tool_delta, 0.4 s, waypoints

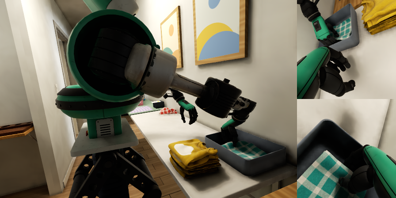R 385 376 685, 7 98 -19, -29 20 94, 21, tips 15 29 124, 21 64 125, 4 65 125, -13 65 122, -28 65 109. L 213 301 858, 1 100 0, -62 0 79, 30, tips 15 -24 124, 21 -69 125, 4 -69 125, -13 -70 121, -28 -71 109. Base. Camera 408, -1 16 99, 100 9 0

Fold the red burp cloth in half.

R500507495473500500503t500499500i500502500m500501500r500500500l500504500 L500500500t500500500i500499500m500500500r500501501l499500501 B500500500
